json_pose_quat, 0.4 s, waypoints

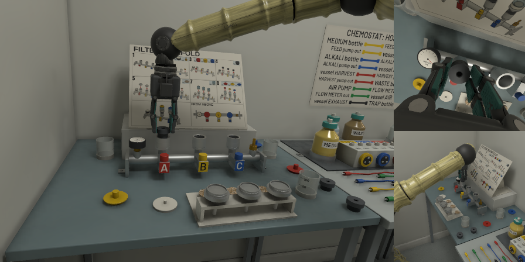R 868 -22 151, 0 0 -100, -35 -94 0, 39. Camera 215 298 362, 79 -54 -29, -54 -84 8
{"arm": {"position": [0.868, -0.022, 0.151], "rotation": [0.000, 0.984, -0.178, 0.001], "gripper": 0.039}}

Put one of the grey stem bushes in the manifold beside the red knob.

{"arm": {"position": [0.868, -0.022, 0.140], "rotation": [0.001, 0.984, -0.177, 0.002], "gripper": 0.035}}
